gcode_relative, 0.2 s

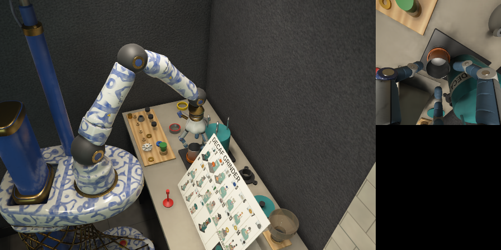R 449 227 917, 0 -1 -100, 96 27 0, 67, tips 0 -42 144, 36 21 144, -36 21 144. Base. Camera 330 -799 1957, 6 74 -67, 100 -6 2

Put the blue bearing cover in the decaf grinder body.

G91 G1 X-2.4 Y1.5 Z4.5 A0.0 B0.0 C0.8 S67.2
M100 (thumb) 0.0 1.0 -2.2
M100 (index) -1.1 -0.6 -1.5
M100 (middle) 1.5 -0.4 -1.2
